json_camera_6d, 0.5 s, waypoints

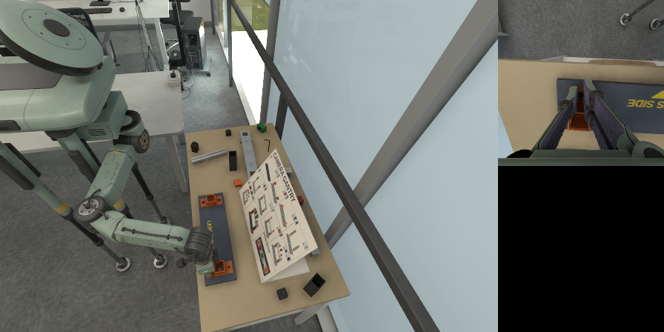R -151 380 856, -4 66 75, -26 -73 63, 8. Base. Camera 939, 4 -65 -76
{"arm": {"position": [-0.151, 0.380, 0.856], "rotation": [-0.964, 0.175, -0.198, -0.262, -0.734, 0.627], "gripper": 0.008}, "base": [0.000, 0.000, 0.000]}

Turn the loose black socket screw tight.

{"arm": {"position": [-0.149, 0.382, 0.853], "rotation": [-0.594, 0.596, -0.541, -0.804, -0.465, 0.370], "gripper": 0.023}, "base": [0.000, 0.000, 0.000]}
